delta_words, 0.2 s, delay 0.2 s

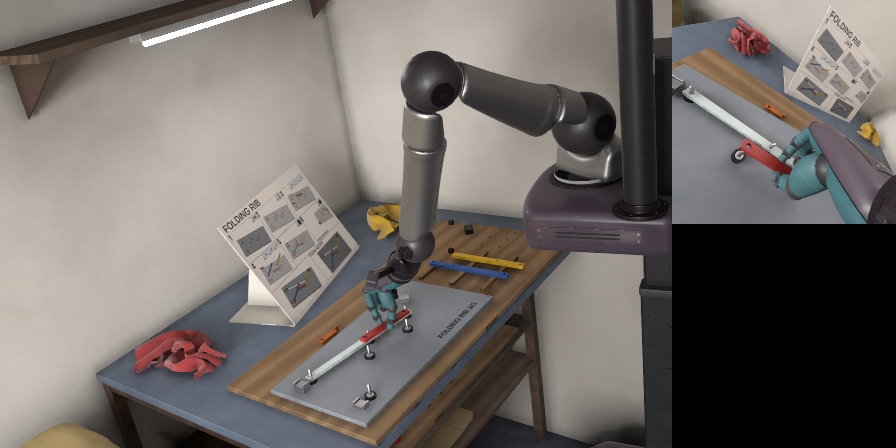R -48 824 1394, -1 100 0, -68 0 74, 5, tips 15 32 124, 15 60 126, 6 44 72, -10 41 64, -22 40 58. Base. Camera 1661, -7 38 92, 98 18 0

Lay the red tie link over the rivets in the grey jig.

R right 2 down 7 near 1 tipaway 1 tipright 1 close 5t501503500i501497500m500500500r500500500l500500500 B500500500
